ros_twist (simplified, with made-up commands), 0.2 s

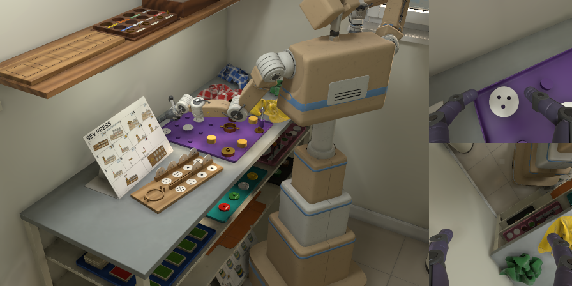R 360 -390 327, 0 0 -100, 0 100 0, 126, tips 0 -74 146, 0 74 147. L 531 573 77, 68 23 -70, 24 -97 -9, 64, tips 0 41 146, 0 -40 146. Base. Camera -1530 1181 1285, 78 -33 -53, -39 -92 0

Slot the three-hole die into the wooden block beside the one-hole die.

right_twist: {linear: {x: 0.000, y: 0.000, z: 0.000}, angular: {x: 0.00, y: 0.00, z: 0.00}}
right_gripper: {position: 0.126}
right_thumb: {thumb_x: 0.000, thumb_y: 0.000, thumb_z: 0.000}
right_index: {index_x: 0.000, index_y: 0.000, index_z: 0.000}
left_twist: {linear: {x: 0.015, y: -0.002, z: -0.078}, angular: {x: -0.31, y: -0.03, z: 0.38}}
left_gripper: {position: 0.064}
left_thumb: {thumb_x: 0.000, thumb_y: 0.000, thumb_z: 0.000}
left_index: {index_x: 0.000, index_y: 0.000, index_z: 0.000}
cmd_vel: {linear: {x: 0.000, y: 0.000}, angular: {z: 0.00}}
